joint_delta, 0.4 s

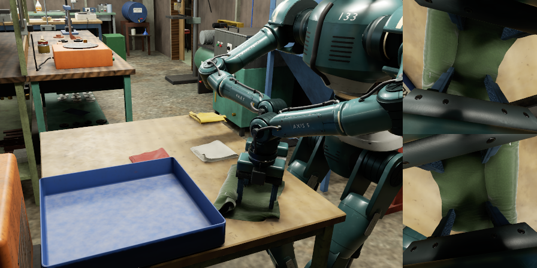R joints 62 11 -98 103 54 -84 46, 329 36 16, 10 2 -99, 76 -64 6, 70. L joints 75 34 -107 104 73 -64 -58, 396 105 16, -1 -10 -100, -75 66 -6, 70. Torso joints 434. Base. Camera 891 757 518, -43 -83 -37, -89 45 2

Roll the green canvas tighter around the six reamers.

R494494493491494503502501 L492504496499493510499501 T499 B500500500
